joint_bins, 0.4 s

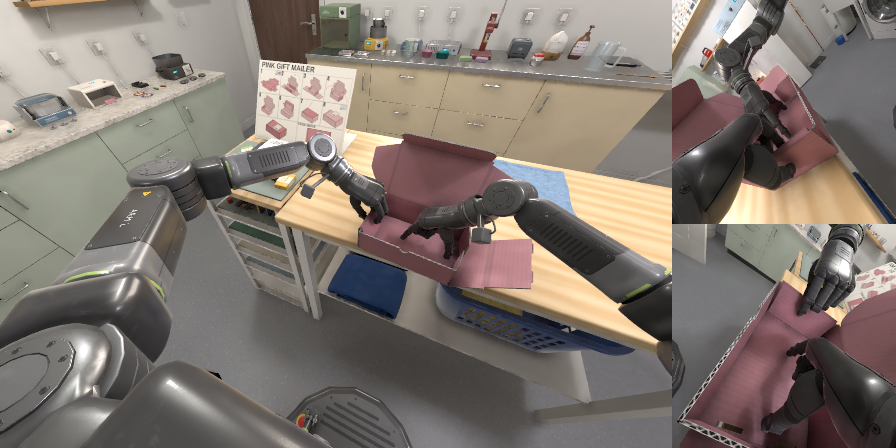R joints 76 25 -78 77 95 -61 -34, 526 -13 863, -5 0 -100, 19 98 0, 70, tips 15 -10 122, 16 106 124, 6 43 75, -10 41 66, -21 40 59. L joints 83 45 -86 81 129 -56 -77, 526 132 902, 12 -24 -96, 8 97 -23, 9, tips 14 -29 124, 17 -56 123, 6 -51 69, -11 -44 57, -22 -42 51. Torso joints 266. Base. Head 24 44. Camera 98 36 1355, 61 29 -74, 41 -91 -2

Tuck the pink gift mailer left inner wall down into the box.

128 128 128 128 128 128 128 147 129 129 128 128 128 128 128 128 128 128 128 128 128 128 128 128 128 128 128 128 128 128 0 129 122 124 129 133 126 128 128 128 128 128 128 128 127 128 128 128 128 128 128 128
